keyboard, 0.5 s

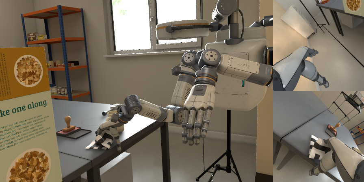R -145 390 937, -10 99 8, -88 -13 47, 95, tips 15 -6 124, 21 104 125, 5 104 125, -12 100 122, -27 96 106. L 150 245 642, 0 100 0, 54 0 84, 96, tips 15 12 123, 21 -106 124, 4 -106 125, -13 -107 122, -28 -104 102. Camera 1136, -1 17 98, 100 7 0

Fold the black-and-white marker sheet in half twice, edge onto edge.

R> a1 f9 i5 j10 x5 index 0 -4 1 middle -1 -4 1
